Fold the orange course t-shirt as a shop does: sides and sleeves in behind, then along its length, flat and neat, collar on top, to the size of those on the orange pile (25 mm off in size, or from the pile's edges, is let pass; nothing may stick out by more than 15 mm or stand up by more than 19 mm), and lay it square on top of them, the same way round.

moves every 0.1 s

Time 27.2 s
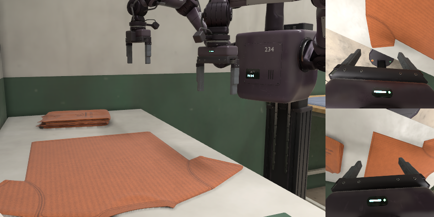C510 R477513572500600500567500425110e530445627 L541532476500600500433500575110e616459473

R502499500 L502499500
B501500495
B504501482
B508502466
B511502451
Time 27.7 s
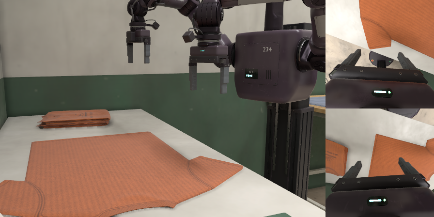C510 R476513581500600500561500421110e532445630 L533532480500600500439500579110e609459472

B514502441
B515502435
B515502434
B514502438
B513503447
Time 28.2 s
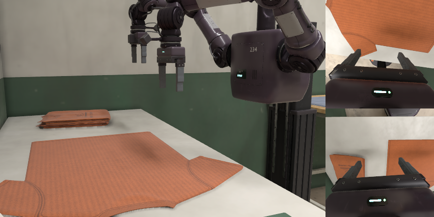C510 R475513610500600500540500408110e541445644 L506532499500600500460501592110e579459473

B509502460
L502500498 B505501475
hold
hold
hold
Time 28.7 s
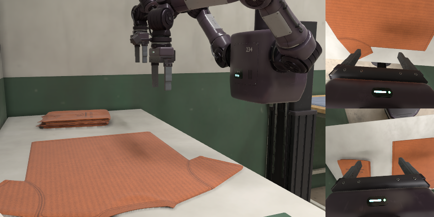C510 R477513617500600500534500406110e546445649 L501532505500600500466500594110e569459474

hold
hold
hold
hold
hold
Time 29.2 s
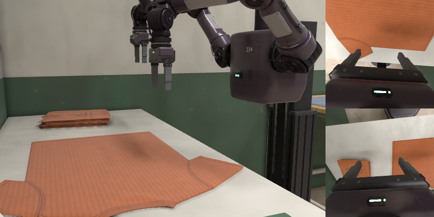C510 R476513617500600500534500406110e546445649 L501532505500600500466500594110e569459474

hold
hold
R501498499 L501499499
R501494500e497495497 L501494500e498496502
R502487500e497487498 L502487500e498488502
R502479499e498481497 L502479500e498481502
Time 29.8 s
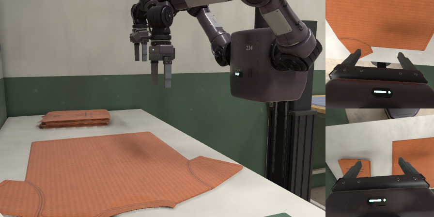C510 R476510617500600500534500406110e546443648 L500529505500600500465500594110e569456475

R502473499e498478495 L502474499e498479503
R502474499e498478495 L502475499e498479503
R502478499e497479496 L502478499e498480502
R501480500e497480497 L501480500e498481502
R501480500e497480497 L501480500e498481502
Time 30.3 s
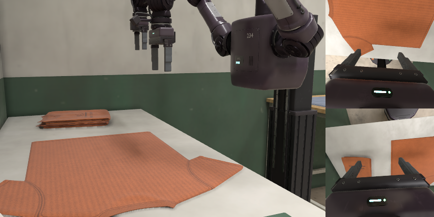C510 R476497617500600500534500406110e546431648 L501516505500600500465500594110e569444475

R502480499e497480498 L502480500e498481501
R502479499e497480498 L502479499e498481501
R502482499e496481499 L502483499e497482500
R502489499e496486501 L502490499e497487500
hold
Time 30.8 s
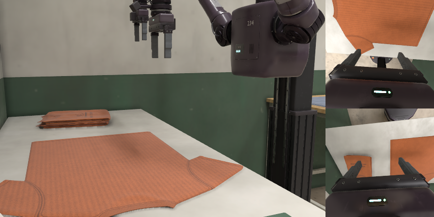C510 R476488617500600500535500406110e546420649 L501507505500600500466500594110e569434474

R501499500
hold
hold
hold
L504507497500500501460e501500498
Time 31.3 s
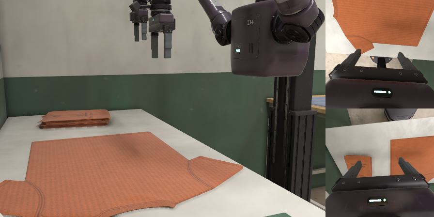C510 R476488617500600500534500406110e546420649 L501507505500600500466500594110e569434474

L505516494500500501460e504499495
L507523491499500502460e506499493
L509527490e506503489
L511531490500500503460e504510484
L512534489500500503468e503518478
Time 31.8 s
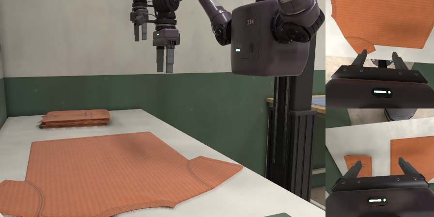C510 R476488617500600500534500406110e546420649 L504521501497600498465500594070e573435468

L515537487499500503500
L517539487499500504500
L519539488499500504500
L521539488499500504500e507526478
L522538488499500504500e509527478
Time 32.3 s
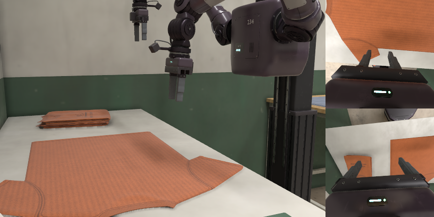C510 R476488617500600500534500406110e546420649 L513542494490599497465500594049e577447455

L523536489499500504500e510527480
L524533490499500504500e512527481
L525531490498500504500e515529480
L526528491498498505500e516527483
L527525491497496506500e518528484
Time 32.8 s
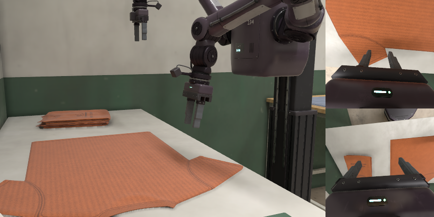C510 R476488617500600500534500406110e546420649 L526561488483598494464500593049e585462444

L528522492497495507500
L529521494497494507500e521522488
L530519496497494506500e520524490
L530516497497494506500e520524491
L529513497497495506500e523521493
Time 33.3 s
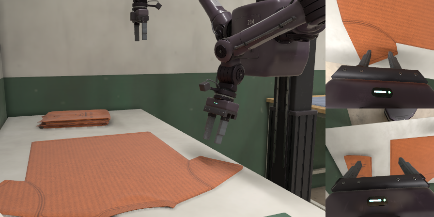C510 R476488617500600500534500406110e545420648 L541572485472595485455500589049e597475438

L528511498497495506500e522519495
L526508499497496505500e521518496
L523507500498497504500
L519505500498497503500e517512498
L515503500499497503500e516509499
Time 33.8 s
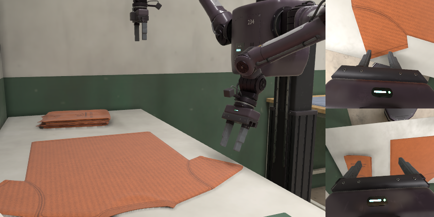C510 R476488617500600500534500406110e545420649 L554577485465591478448500585049e609484436

L509502500e511504499
Le503501500
hold
hold
hold
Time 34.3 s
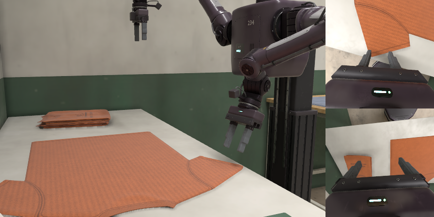C510 R476488617500600500534500406110e545421648 L557577485464591478447499585049e612485435

hold
hold
L502499501
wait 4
R501500504
R501500509500502501500
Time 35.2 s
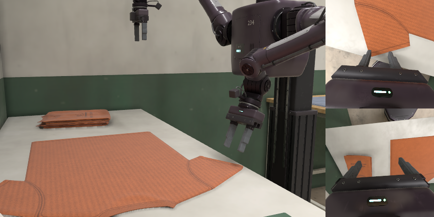C510 R476488618500600500534500406110e546421648 L557577485464591478447499585049e612485435

R501500515500503502500
R501501520500504502500e506501511
R502503526499505502500e508501513
R503505530499506503500e510504515
R503508533499507503500e512508518
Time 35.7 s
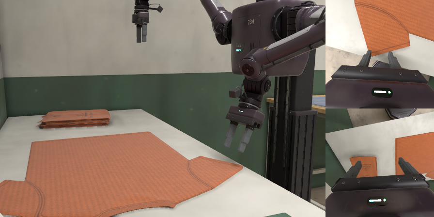C510 R477490629496600499526500404110e550422656 L557577485464591478447499585049e612485435

R504511535499507503500e512509520
R506515536498507503500e514512522
R508519536497508502500e515515523
R511524534497508502500e514518524
R511530529497507502500e514522525
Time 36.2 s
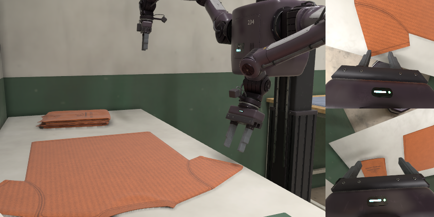C510 R480499649491600495512496401110e559430669 L557577485464591478447499585049e612485435

R512536522496506501500e512525524
R512540515494505500500
R512544506494503500500
R511547497494502500500e504536521
R510549488494502500500e500539519
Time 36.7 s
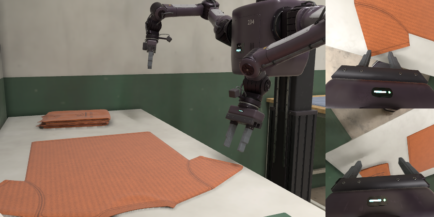C510 R485523655490598485504485401110e565447682 L557577485464591478447499585049e612485435

R508549480495501500500e496539515
R507549474496501500500e492539511
R505547467497501500500e487539508
R504543461498501500500e482537504
R505538456499499501500e480532500
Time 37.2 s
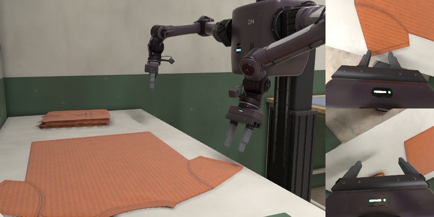C510 R488550640490597478502478402110e560468688 L557577485464591478447500585049e612485435

R506533452499497502500e477530497
R505527450500496503500e475526494
R505522450500495504500
R507518452501495505500
R508513455502495506500e472513487 Le499500499
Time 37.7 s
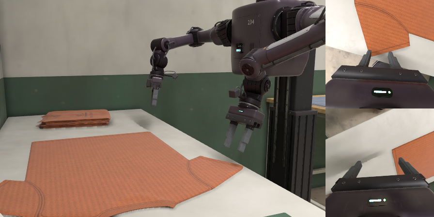C510 R490565613486596477511479403110e546482684 L557577485464591478447500585049e612485435

R508509459502494506500e472506485
R507507458503493508500e468502482
R508505465504494508500e471500482
R507502474503495507500e478499484
R506500479503495507500e479494483
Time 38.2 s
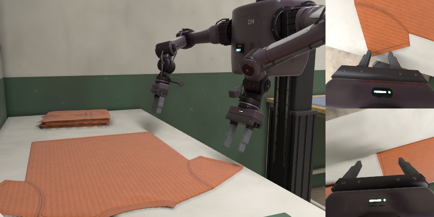C510 R494569593476595481523486404110e532483675 L557577485464591478447499585049e612485435

R506500483503495508500e481492485
R504499487503496507500e483492486
R503498491503496506500e486492488
R502498493503497506500e488492488
R502498495502498505500e490492491 Le499502500
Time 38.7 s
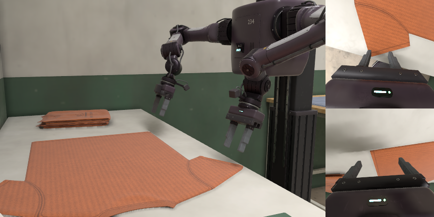C510 R495568587465592484532496405110e524478668 L557577485464591478447500585049e612484435

R502498497502498504500e492494491
R501498499502498504500
Re495496496 L500499500
R502499500500500501500
hold
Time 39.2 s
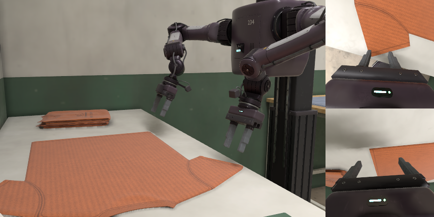C510 R496568586461591485534500406110e522476665 L557577485464591478447499585049e612485435

hold
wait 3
R501499501
hold
hold
R499503500500500500460 L500501500
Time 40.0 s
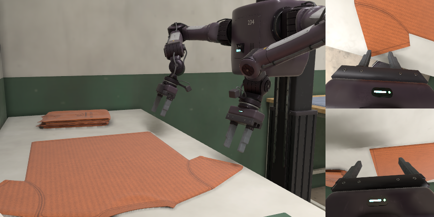C510 R496568586461591485534500406110e522476666 L557577485464591478447499585049e612485435

R497507499500500500460 L499503499499500500500
R495512498500499500460 L497506499
R493515497 L496507499
R492517497500500501460 L496508498
R492518497500500501460 L496509498
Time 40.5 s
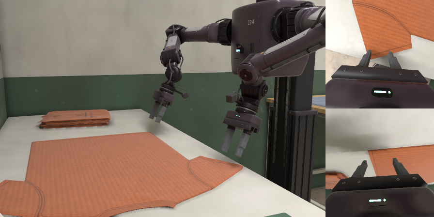C510 R492576584460591485535500406069e520479663 L554581484464591477447500585049e610486436

R492518497500500500500e492504490 L495509497
R491518497e491503489 L495509498
R491517496 L496508498
R493515497 L497507499
R495511498 L497506499
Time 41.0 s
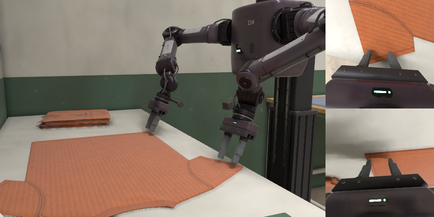C510 R487585582460591486535500406050e516482658 L552586482464591477447500585049e609488436

R497509499 L498504499
R498506499 L500503500
R500504500 L501504500
R501504500 L501504500
R501504500 L501504500e502504501
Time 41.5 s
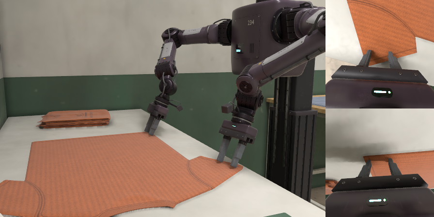C510 R486589582460591485535500406050e515483656 L551589482464591477447500585049e609489436

R501504501e501507501 L500504501e502506502
R501504501e502510502 L501504500e502504501
Re501507500 Le501502500
hold
hold
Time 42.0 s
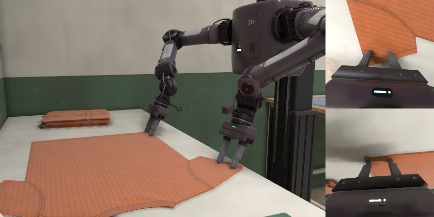C510 R486589581460590485535500406050e516486657 L551589482464590477447500585049e610490436

R501503501500500499494 L501503500500500499495
R501503501500500499490 L501503500500500499490
R502502501 L501502500
R502502500501500500490 L501502500500500500490
R502502499 L501502500500500500490
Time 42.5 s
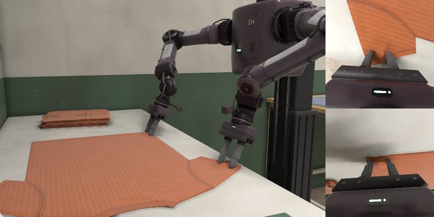C510 R486589581460590486535501406040e515486657 L551589482464590477447500585040e610490436

R502502499500500500490 L501502500500500499490
R502502498
R502502499500500499493 L501502500500500500490
R503502499 L501502500500500500494
R503502499500500500495 L501502500500500499490
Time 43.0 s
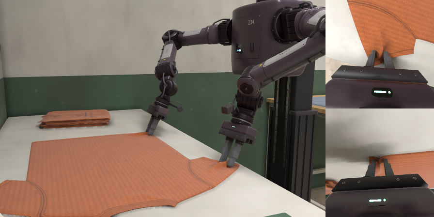C510 R486589580460590485535500406019e515486656 L551589482464590477447500585020e610490436

R503502498
R502502498500500499495 L502502500500500500494
R502502498
R502502499500500500495 L502502500500500499495
R502502499
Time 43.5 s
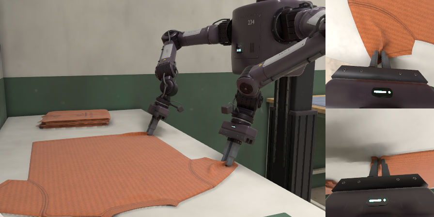C510 R486589579460590485534500406009e515486655 L551589482464590477447501585010e609491436

R503502499501500499497 L501502500500500500497
R503502498
R502502498
R502502498
hold
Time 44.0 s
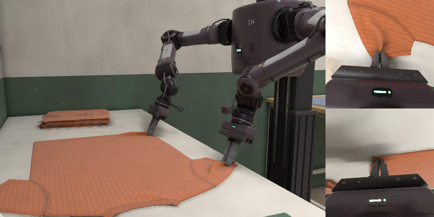C510 R487589578460591486534501406005e514486654 L551589482464590477447500585005e610491436

R503502499
R503502499
R502502499
hold
hold
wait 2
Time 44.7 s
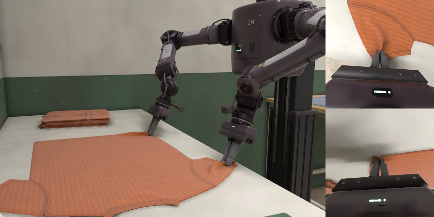C510 R487589578460591486534501406005e513487653 L551589482464590477447500585005e610491436

R502499500 L501497499501501499500
R502496500500500498500 L501492499501501498500
R501493500501500497500 L500488500501501498500
R500492501501500497500 L500486501501502497495
R499492500501500497500 L499484499501502497500
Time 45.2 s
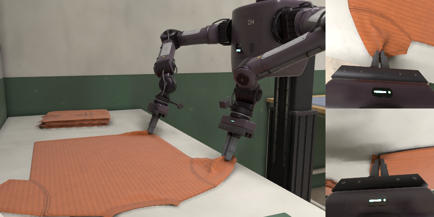C510 R487586577464592487535500406005e513485653 L551584482467592480449501586004e610489436

R499492500501500496500 L498483499502501497500
R499491499502500495500 L497482498502501497500
R498490500502500495500 L495481498502502496500
R497490500502500495500 L493480497502503496500
R497490499502500494500 L491479497502503496500
